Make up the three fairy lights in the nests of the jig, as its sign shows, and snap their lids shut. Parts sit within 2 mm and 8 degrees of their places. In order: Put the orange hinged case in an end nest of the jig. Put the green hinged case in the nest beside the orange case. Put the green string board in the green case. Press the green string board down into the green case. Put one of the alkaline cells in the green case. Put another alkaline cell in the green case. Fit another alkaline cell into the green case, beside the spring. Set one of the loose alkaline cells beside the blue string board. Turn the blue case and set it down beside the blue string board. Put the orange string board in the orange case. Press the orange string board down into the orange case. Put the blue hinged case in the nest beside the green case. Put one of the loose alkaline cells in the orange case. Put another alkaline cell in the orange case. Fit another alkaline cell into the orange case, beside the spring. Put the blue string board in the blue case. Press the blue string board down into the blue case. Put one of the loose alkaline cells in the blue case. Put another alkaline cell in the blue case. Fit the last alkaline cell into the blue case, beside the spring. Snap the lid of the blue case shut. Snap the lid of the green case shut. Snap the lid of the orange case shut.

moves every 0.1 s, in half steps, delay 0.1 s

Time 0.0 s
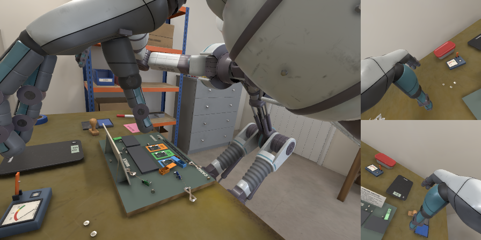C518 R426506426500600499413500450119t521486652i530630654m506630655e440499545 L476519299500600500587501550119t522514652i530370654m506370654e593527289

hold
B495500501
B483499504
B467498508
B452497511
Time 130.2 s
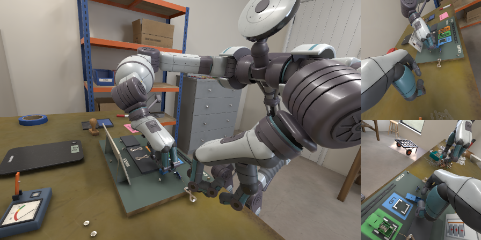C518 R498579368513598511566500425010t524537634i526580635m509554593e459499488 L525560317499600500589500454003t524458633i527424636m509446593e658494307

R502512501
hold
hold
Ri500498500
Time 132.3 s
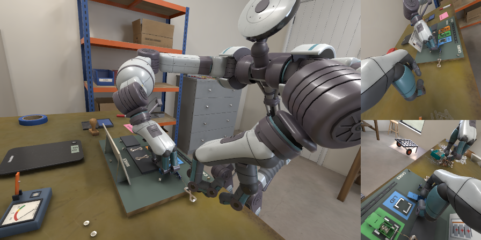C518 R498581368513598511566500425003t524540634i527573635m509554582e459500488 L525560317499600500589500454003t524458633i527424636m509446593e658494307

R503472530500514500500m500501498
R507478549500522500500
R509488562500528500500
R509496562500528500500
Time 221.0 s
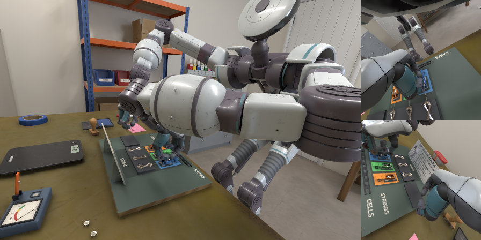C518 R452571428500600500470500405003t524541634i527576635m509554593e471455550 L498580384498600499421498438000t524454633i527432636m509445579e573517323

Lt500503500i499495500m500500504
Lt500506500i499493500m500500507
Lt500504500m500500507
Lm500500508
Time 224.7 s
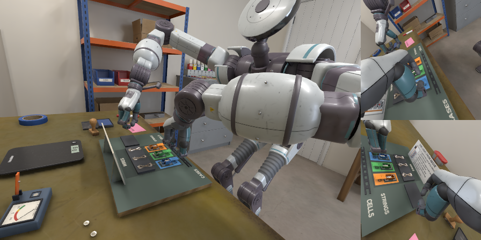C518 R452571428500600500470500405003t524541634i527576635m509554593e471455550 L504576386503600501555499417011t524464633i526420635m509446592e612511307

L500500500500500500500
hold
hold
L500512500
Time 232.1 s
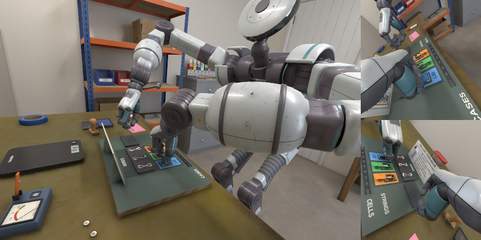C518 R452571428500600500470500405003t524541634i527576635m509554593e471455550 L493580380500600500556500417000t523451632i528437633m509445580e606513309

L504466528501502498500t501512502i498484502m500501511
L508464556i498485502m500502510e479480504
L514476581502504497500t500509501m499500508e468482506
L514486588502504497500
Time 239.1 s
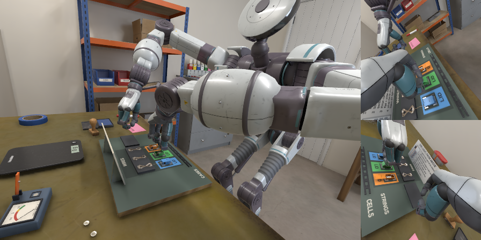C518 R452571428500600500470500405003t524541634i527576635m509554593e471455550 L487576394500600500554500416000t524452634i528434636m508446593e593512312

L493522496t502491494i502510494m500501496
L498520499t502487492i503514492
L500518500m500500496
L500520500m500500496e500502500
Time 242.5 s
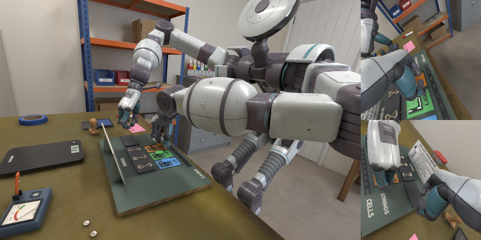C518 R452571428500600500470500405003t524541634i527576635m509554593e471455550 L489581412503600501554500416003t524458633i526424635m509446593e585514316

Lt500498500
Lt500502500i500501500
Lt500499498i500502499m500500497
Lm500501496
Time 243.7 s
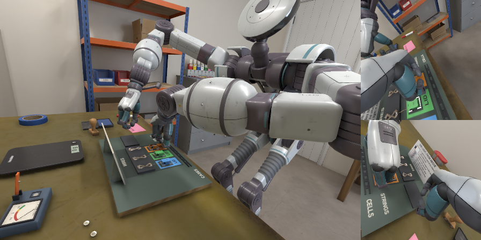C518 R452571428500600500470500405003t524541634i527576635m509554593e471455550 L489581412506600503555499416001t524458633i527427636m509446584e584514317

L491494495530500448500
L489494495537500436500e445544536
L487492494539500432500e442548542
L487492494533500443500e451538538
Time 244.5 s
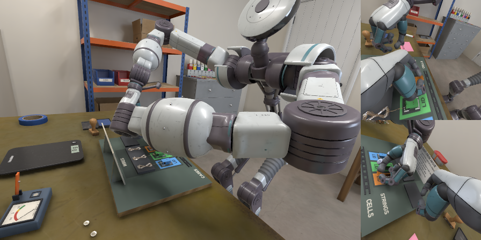C518 R452571428500600500470500405003t524541634i527576635m509554593e471455550 L488577412561571535553496416001t524458633i527427635m509445583e570526327

L500500500t500501500
Lt500502500i500498500
Lt500503500i500497500
Lt500505500i499494500m500500501
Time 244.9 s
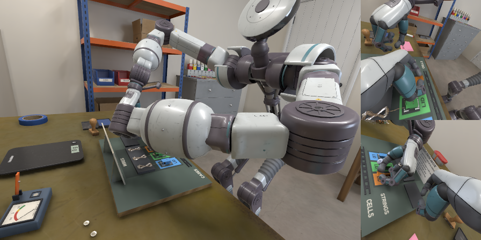C518 R452571428500600500470500405003t524541634i527576635m509554593e471455550 L488577412561571535554496416003t524460633i527425635m509446584e569526327

Lm500500505
Lt500502500m500500506
Lm500499506
Lm500499504
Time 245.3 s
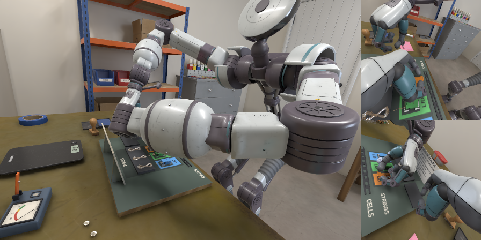C518 R452571428500600500470500405003t524541634i527576635m509554593e471455550 L488577412561571535554496416010t524463633i526420635m509446589e569526327

hold
hold
L509494505498500508500m500500501
L519488512492500516500t501498500i500502500
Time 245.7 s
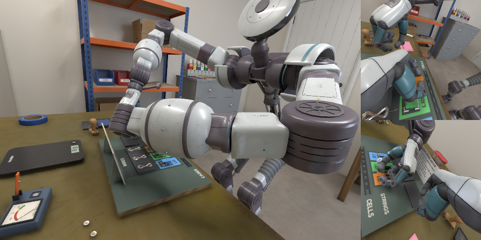C518 R452571428500600500470500405003t524541634i527576635m509554593e471455550 L488577412561571535554496416010t524463633i526420635m509445592e570526326

L525484513486500522500t500495500i500505500
L524488515484500526500i500505500
L519500512484500530500i501505500e528470477
L510510506484500530500t500498500i501505500
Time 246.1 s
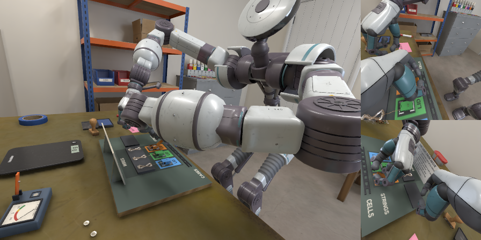C518 R452571428500600500470500405003t524541634i527576635m509554593e471455550 L493576414548583528554497416004t524459633i526424636m509445593e576520322

L504512500485500528500t500498500i500505500
L498506499486500527500t500497500i500505500
L490492494484500530500t500496500i500505500
L482480491479500534500t500496500i501505500e516460486
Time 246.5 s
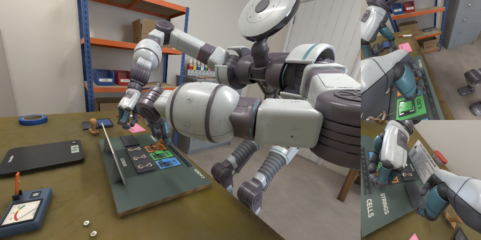C518 R452571428500600500470500405003t524541634i527576635m509554593e471455550 L492578414531594518554498416000t524457633i527430636m509445593e580516319

L477474488476500539500t500499499i500502499e517452484
L474478484477500542500t501495497i501506497m500500497e517458487
L471486482483500532500t502490495i502510495m500501496e512474491
L468496480491500518500t502487494i503512493
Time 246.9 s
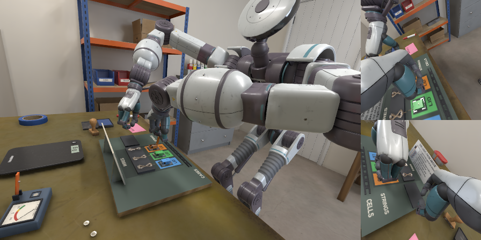C518 R452571428500600500470500405003t524541634i527576635m509554593e471455550 L486574411504600502555500416000t524453632i528436634m509445591e583508316

L468510480t501490495i502509495m500500496
L471522482t501493498i501505498m500500496
L478526486t500498499i500501500m500500496
L485526493t500501500i499498501m500500496
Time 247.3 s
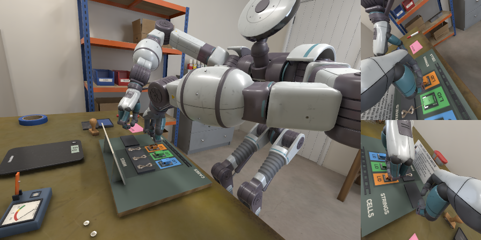C518 R452571428500600500470500405003t524541634i527576635m509554593e471455550 L480576407500600500555500416000t524451632i529437634m509446586e581511317

L493522496m500500496
L498520499m500499498
L501518498t500499500m500499500
L500518500t501494498i501505498m500500502
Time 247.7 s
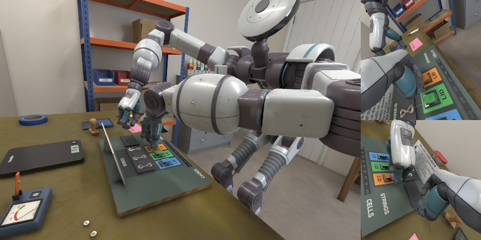C518 R452571428500600500470500405003t524541634i527576635m509554593e471455550 L478580406500600500555500416000t524453632i529435635m509446582e581513318

L501516498t501489495i501509495m500500501e500498500
Lt502487494i502511494m500500498e501494498
hold
Lm500500497
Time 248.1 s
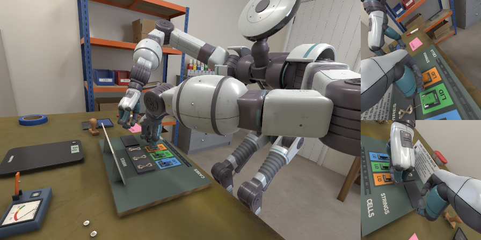C518 R452571428500600500470500405003t524541634i527576635m509554593e471455550 L478580407499600500555501416000t523451631i528437633m509445582e581512318

L499512497i502510495
L500500496t502496498i501502498m500500501
L501488494t501509500i498486502m500500506
L506474490t501518501i497481502m500500507
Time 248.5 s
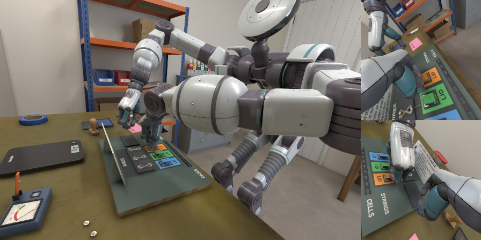C518 R452571428500600500470500405003t524541634i527576635m509554593e471455550 L479580406500600500555500416000t524451632i529436633m509445581e581512318

L510462483t500521503i496476502m500500508
L518458474m500500507
L523458467t500508501
L527456456500498500500
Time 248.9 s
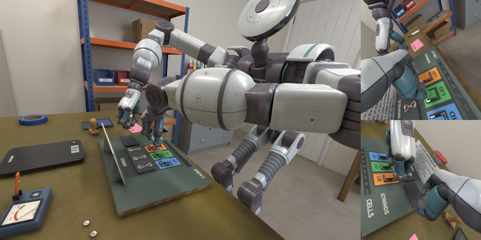C518 R452571428500600500470500405003t524541634i527576635m509554593e471455550 L481573402499600500555500416023t524472634i525411635m509446591e586509315

L531456449e548476480
L535458444e556476478
L535460444e554480481
L532462447e550484484
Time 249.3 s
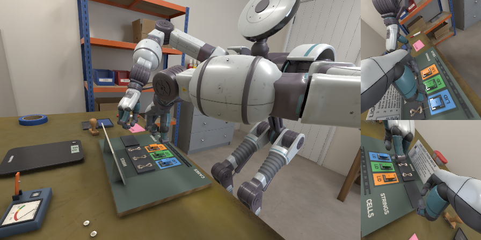C518 R452571428500600500470500405003t524541634i527576635m509554593e471455550 L488564392499600500556501417025t524474634i525410635m509446592e598504310

L528466454e543486487
L522474464
L515478472
L509488485
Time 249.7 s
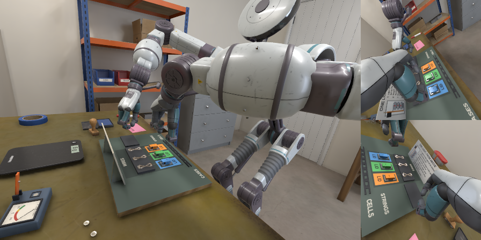C518 R452571428500600500470500405003t524541634i527576635m509554593e471455550 L493558383499600500555501417025t524474634i525410635m509446592e605502308

hold
hold
hold
hold
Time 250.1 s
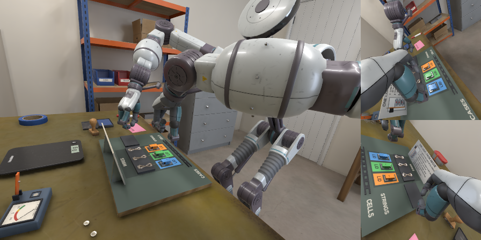C518 R452571428500600500470500405003t524541634i527576635m509554593e471455550 L494557382500600500555500417025t524474634i525410635m509446592e606502308

hold
hold
hold
hold
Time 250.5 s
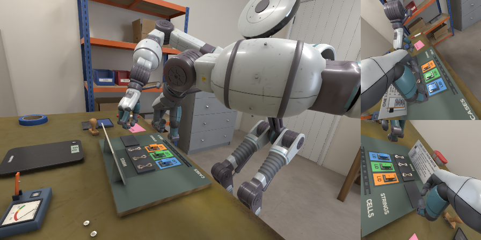C518 R452571428500600500470500405003t524541634i527576635m509554593e471455550 L494557382500600500555500417025t524474634i525410635m509446592e606502308

hold
hold
hold
hold
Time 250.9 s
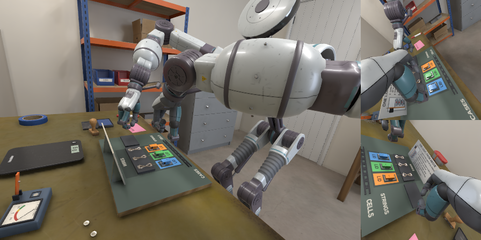C518 R452571428500600500470500405003t524541634i527576635m509554593e471455550 L494557382500600500555500417025t524474634i525410635m509446592e606502308

done
